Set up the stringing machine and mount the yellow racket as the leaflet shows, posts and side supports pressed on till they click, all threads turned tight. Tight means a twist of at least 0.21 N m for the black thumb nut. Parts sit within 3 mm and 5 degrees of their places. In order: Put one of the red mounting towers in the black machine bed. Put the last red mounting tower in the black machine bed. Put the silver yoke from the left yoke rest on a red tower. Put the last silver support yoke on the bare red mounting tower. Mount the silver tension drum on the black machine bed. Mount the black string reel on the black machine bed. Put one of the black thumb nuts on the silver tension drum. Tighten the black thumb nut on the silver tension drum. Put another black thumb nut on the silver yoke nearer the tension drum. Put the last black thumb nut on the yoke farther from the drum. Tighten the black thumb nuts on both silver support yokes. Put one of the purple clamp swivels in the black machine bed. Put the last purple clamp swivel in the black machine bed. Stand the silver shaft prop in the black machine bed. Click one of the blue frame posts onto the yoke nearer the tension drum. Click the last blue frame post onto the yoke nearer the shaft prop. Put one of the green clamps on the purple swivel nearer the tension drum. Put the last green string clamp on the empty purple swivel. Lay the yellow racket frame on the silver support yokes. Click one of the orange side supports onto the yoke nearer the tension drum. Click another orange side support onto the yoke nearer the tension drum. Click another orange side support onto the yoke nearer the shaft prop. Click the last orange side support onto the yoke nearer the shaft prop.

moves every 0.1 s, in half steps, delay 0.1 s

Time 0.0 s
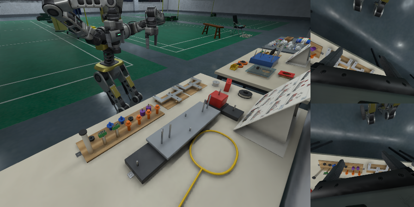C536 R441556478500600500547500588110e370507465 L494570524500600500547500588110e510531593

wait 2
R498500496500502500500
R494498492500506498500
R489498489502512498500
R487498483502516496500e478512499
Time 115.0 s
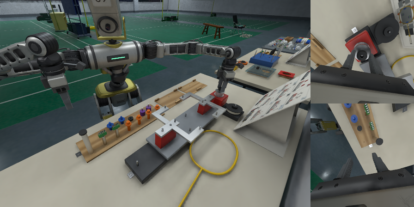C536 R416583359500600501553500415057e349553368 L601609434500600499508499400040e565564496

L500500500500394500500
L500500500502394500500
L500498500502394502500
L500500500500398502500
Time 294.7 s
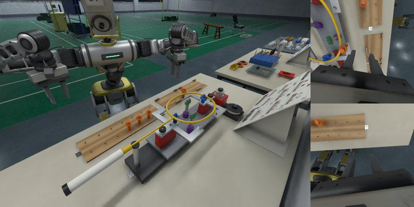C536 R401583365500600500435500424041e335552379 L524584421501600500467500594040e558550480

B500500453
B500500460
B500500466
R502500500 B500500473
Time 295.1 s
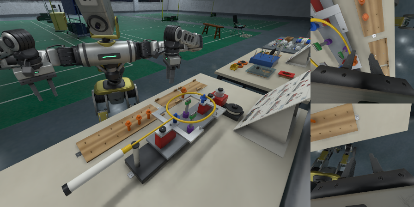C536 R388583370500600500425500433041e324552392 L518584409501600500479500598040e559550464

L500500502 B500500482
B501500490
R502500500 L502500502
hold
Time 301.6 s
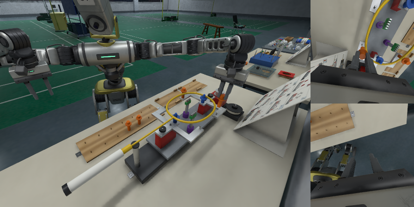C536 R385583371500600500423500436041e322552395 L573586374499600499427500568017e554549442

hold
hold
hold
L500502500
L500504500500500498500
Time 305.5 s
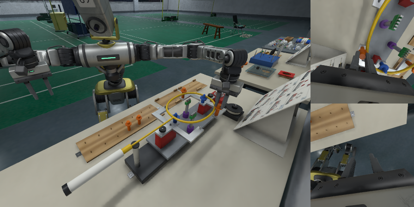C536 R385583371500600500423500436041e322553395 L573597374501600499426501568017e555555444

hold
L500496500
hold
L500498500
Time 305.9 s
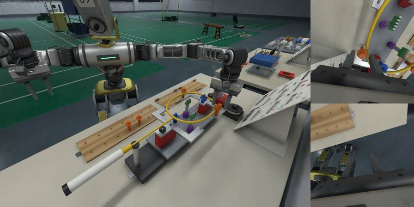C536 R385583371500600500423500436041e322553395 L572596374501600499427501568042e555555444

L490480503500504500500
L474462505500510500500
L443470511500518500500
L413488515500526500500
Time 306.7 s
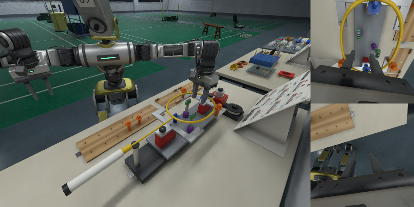C536 R385583371500600500423500436041e322553395 L543591379501600499451501587042e557554448

L397508517502530502500
L395508516502530502500
L397510516500530502500
L397508517500530502500
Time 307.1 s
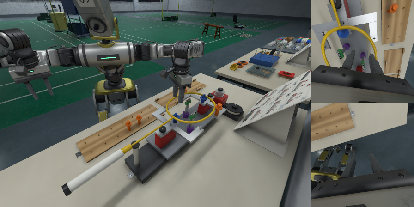C536 R385583371500600500423500436041e322553395 L523593383501600499469501595042e556553446

L397508517502530500500
L397506517502532500500
L397508517500532502500e473488451
L399512517500530502500e467484448
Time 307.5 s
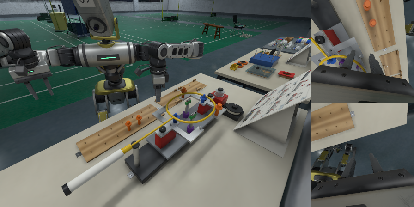C536 R385583371500600500423500436041e322553395 L497595387500600500496500600042e550552435

L407530515500530500500
L419550512500530502500
L446574509502530502500
L472588505502528500500
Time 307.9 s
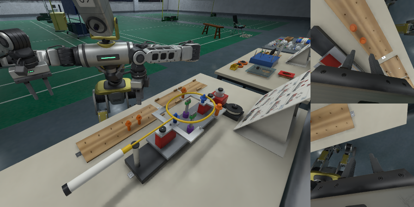C536 R385583371500600500423500436041e322553395 L480606390501600500519500598042e544554424

L490580501500520500500
L498560500500514502500
L500534502
hold
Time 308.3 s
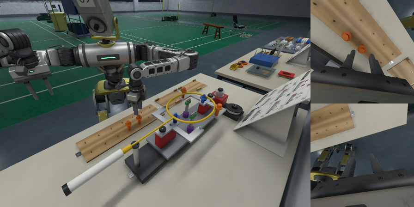C536 R385583371500600500423500436041e322553395 L479619391500600501530499595042e543560422

hold
hold
hold
L502520496498500500500
L504540496
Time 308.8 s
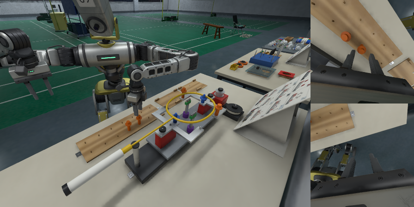C536 R385583371500600500423500436041e322553395 L479621390500600500530500595042e543562422

L504540498
L502528498
L500516500
hold
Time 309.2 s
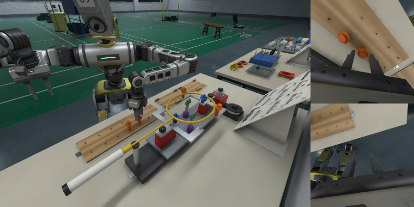C536 R385583371500600500423500436041e322553395 L479627390500600500530500595042e543565423

hold
hold
L500500500500500500460
L500500500500500500460
L500500500500500500460
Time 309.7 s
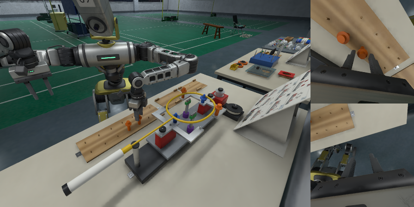C536 R385583371500600500423500436041e322553395 L479628390500600500530500595024e543566423

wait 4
L500498500
L500488500
Re500500500 L500470500e500478500
L508454500500496500500
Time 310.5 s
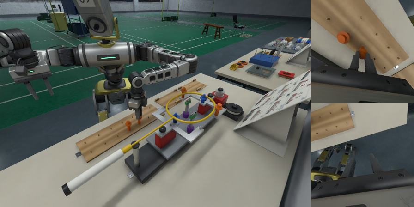C536 R385583371500600500423500436041e322553395 L479626390500600500530500595017e543563423

L522444499500492500500
L538436498500488500500
L552428495500484500500
L558426495500482500500
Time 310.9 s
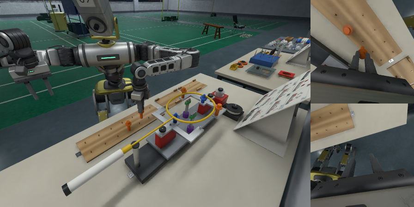C536 R385583371500600500423500436041e322553395 L485612390500600499523501597017e548557429

L560426495500482500500
L562426495500484498500
L562426495500484498500
L560428495500482500500
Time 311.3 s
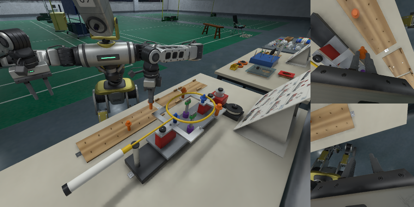C536 R385583371500600500423500436041e322553395 L499596388500600499510501599017e552552438

L562432495502484500500e507476528
L554454495502486500500
L540490496500488500500
L524510497
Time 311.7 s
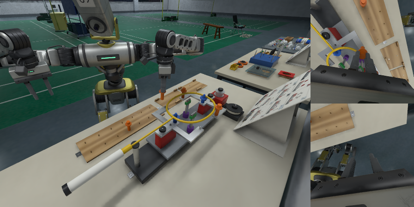C536 R385583371500600500423500436041e322553395 L510584387499600500499500600017e553549442

L510512499500498498500
hold
L500502500
hold
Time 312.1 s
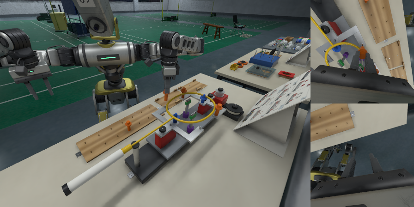C536 R385583371500600500423500436041e322553395 L514586387500600500496500600017e554550444

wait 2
L500502500
L498506500
L498508500
L500510500
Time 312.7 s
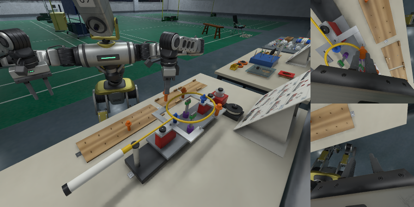C536 R385583371500600500423500436041e322553395 L513586387500600500496500600017e554550444

L500510500
L500510500
L500510500
L500512500
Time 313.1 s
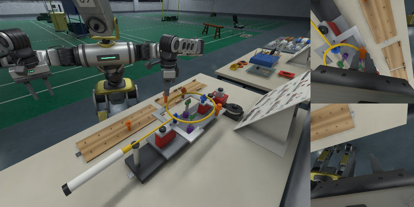C536 R385583371500600500423500436041e322553395 L513589387500600499496501600017e555551444

L500512500
L500510500
L500510500
L500510500
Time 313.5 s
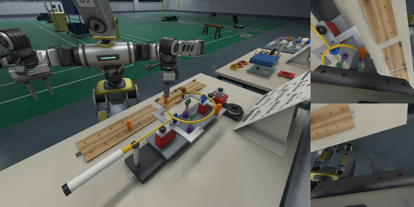C536 R385583371500600500423500436041e322553395 L513591387500600500496500600017e555552444

L500510500
L500512500
L500512500
L500510500
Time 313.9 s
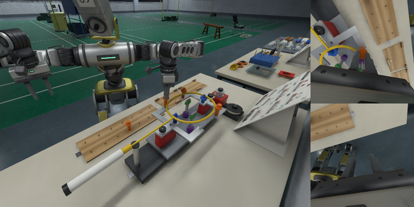C536 R385583371500600500423500436041e322553395 L513594387500600499496501600017e555553444

L500510500
L500510500
L500510500
L498512500
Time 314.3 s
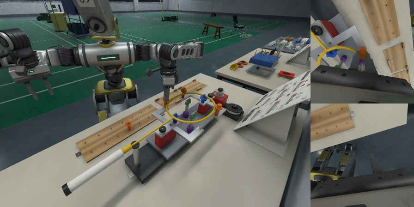C536 R385583371500600500423500436041e322553395 L513596387500600499496501600017e555554444

L498510500
L500504500
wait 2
L500510500
L500514500
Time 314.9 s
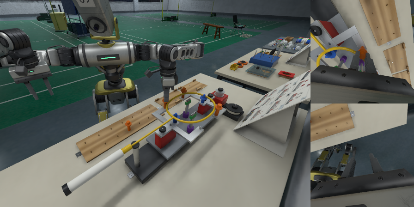C536 R385583371500600500423500436041e322553395 L513597387500600499496501600017e555555444

L500518500
L500522500
L500522500
L500520500
L500508500
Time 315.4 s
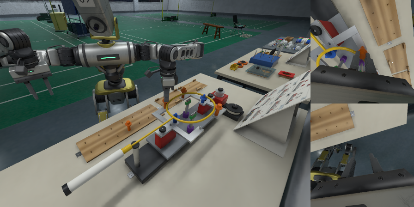C536 R385583371500600500423500436041e322553395 L513597387501600499496501600017e555555445

L500498500
L500496500
hold
hold
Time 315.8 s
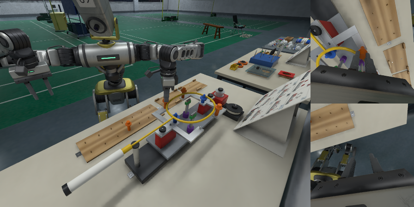C536 R385583371500600500423500436041e322553395 L513597387500600499496501600017e555555444

hold
L500500500
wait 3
L500500500500500500525
hold
hold
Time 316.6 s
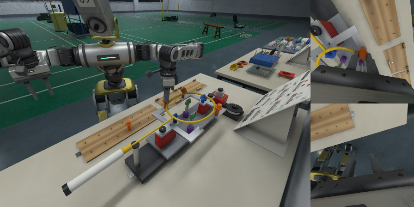C536 R385583371500600500423500436041e322553395 L513597387500600499496501600039e555555445

hold
L496492500
L484474497500504500500
L464474492500508500500
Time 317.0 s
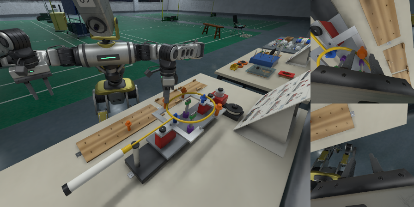C536 R385583371500600500423500436041e322553395 L513596387500600499497501600042e555555444

L435506487500512500500
L413534485500518500500
L407548483500520500500
L407550483500518500500
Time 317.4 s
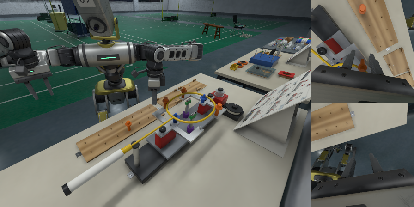C536 R385583371500600500423500436041e322553395 L497598384500600499508501600042e551554435

L407548483500518502500e454510434
L409548483500518502500e446510435
L411550483500518500500e443516437
L421552486500518500500
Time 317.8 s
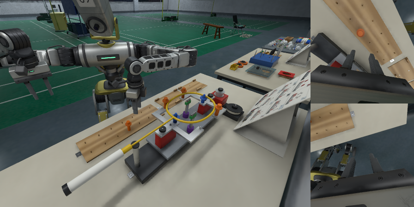C536 R385583371500600500423500436041e322553395 L476609380500600500522500598042e540556419

L447550491500514502500
L472540495500508502500
L490520499
hold
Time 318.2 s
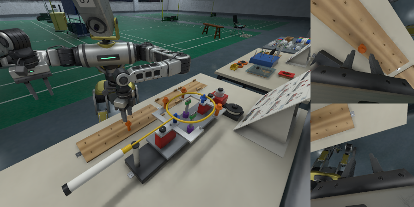C536 R385583371500600500423500436041e322553395 L466619379500600501530499595042e531561411

hold
L500500500
L500508500
L502528500498500500500
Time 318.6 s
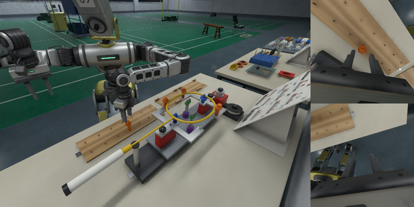C536 R385583371500600500423500436041e322553395 L466619379500600500530500595042e531561411

L502540500
L502538500
L500526500
L500512500
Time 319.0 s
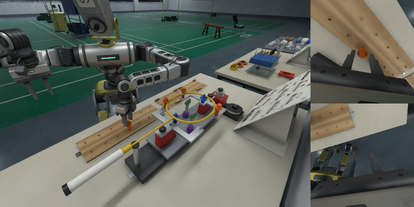C536 R385583371500600500423500436041e322553395 L466627379500600499530501595042e531566411

hold
L500500500
hold
L500500500500500500460
L500500500500500500460
L500500500500500500463
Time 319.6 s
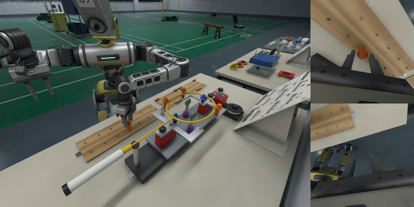C536 R385583371500600500423500436041e322553395 L466628379500600499530501595037e531566411

hold
hold
L500498500
L500490500
L500472500
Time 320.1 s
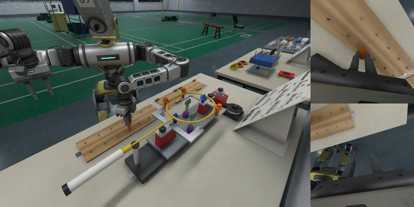C536 R385583371500600500423500436041e322553395 L466627379500600499530501595017e531566411

L500452500500494500500
L500434500500486500500
L500418500500480500500
L500406500500478500500
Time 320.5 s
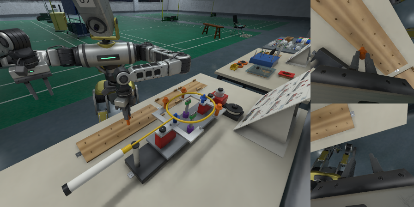C536 R385583371500600500423500436041e322553395 L466615379500600499523501597017e531561411

L506402500500476500500e498444508
L518402495500474500500
L537412488502474500500
L561436479502474500500
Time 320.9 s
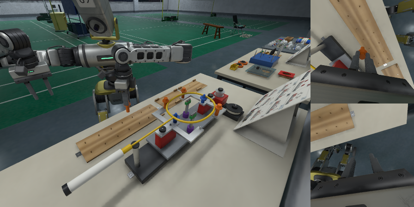C536 R385583371500600500423500436041e322553395 L469594378500600499504501600017e532550413

L581458472500474500500
L592476469500474500500
L596486467500474500500
L596488467500474498500
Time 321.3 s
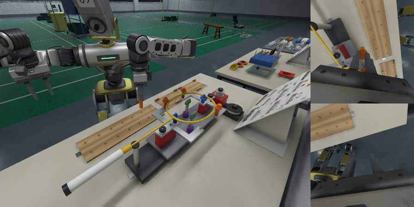C536 R385583371500600500423500436041e322553395 L488585371499600500484500599017e538547420

L596488467500474498500
L596488467498474500500
L596490467498474500500
L596490467500474498500
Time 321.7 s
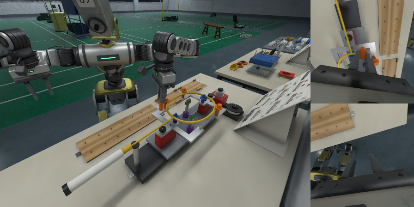C536 R385583371500600500423500436041e322553395 L509582364499600499464500593017e543548425

L594488467500474498500
L594488465498474498500
L594492467498476498500
L592500467500476498500
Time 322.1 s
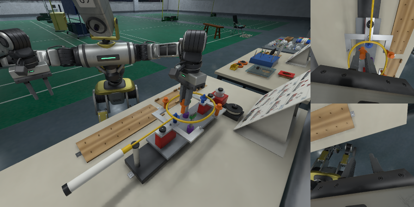C536 R385583371500600500423500436041e322553395 L533580356500600499444501583017e542547424

L583510470500476500500
L555528479500482498500
L529534488498488498500
L510524493
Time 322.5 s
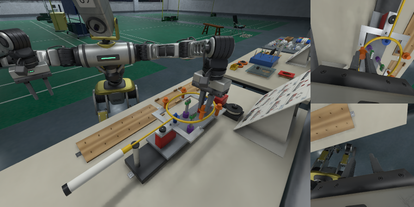C536 R385583371500600500423500436041e322553395 L546584351500600499434501575017e539548421

L502510498
L498502498
hold
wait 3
L500504500502500498500
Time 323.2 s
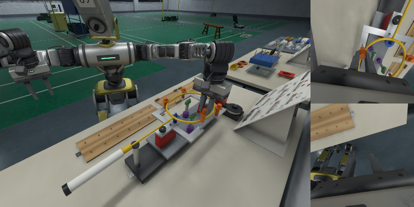C536 R385583371500600500423500436041e322553395 L547586351500600498433501574017e540549421

L498508500
L498510500
L500508500
L500510500
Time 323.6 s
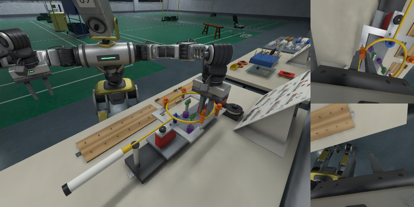C536 R385583371500600500423500436041e322553395 L546587351501600499433501574017e540550421

L500510500
L500510500
L500512500
L500512500
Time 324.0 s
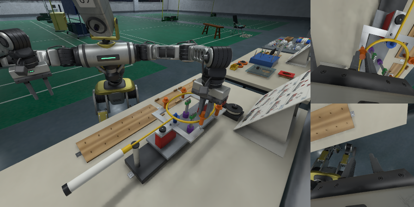C536 R385583371500600500423500436041e322553395 L546590351501600499433501574017e541551421

L500510500
L500510500
L500510500
L500512500
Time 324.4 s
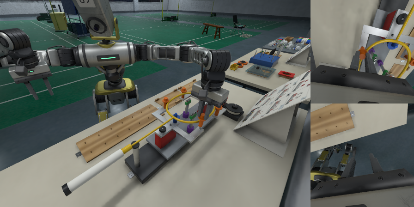C536 R385583371500600500423500436041e322553395 L546592351501600499433501574017e541552421

L500512500
L500510500e502498504
L500510500
L500510500
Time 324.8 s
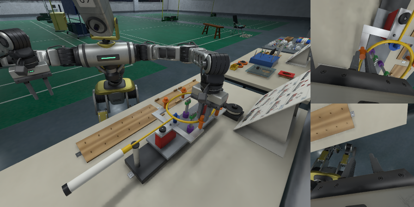C536 R385583371500600500423500436041e322553395 L547595350501600499433501574017e542552422

L500512502
L500512500
L500510500
hold
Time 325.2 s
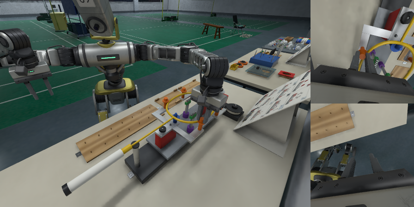C536 R385583371500600500423500436041e322553395 L547597351501600499433502574017e542553422

hold
L500510500
L500514500
L500518500
L500522500502500500500
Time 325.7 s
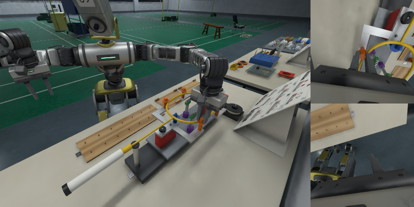C536 R385583371500600500423500436041e322553395 L547597351501600498433502574017e542554422

hold
L500520500
L500508500
L500498500
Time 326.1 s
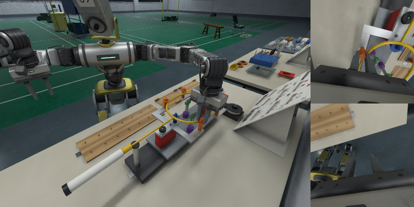C536 R385583371500600500423500436041e322553395 L547597351501600499432502574017e542554422

L498494500
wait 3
L500498500500500500500
hold
hold
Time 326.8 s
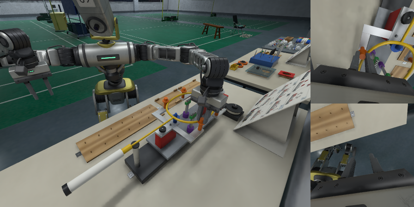C536 R385583371500600500423500436041e322553395 L547597351501600499432501574017e542554422

hold
L498498500500500500525
hold
L500500500
hold
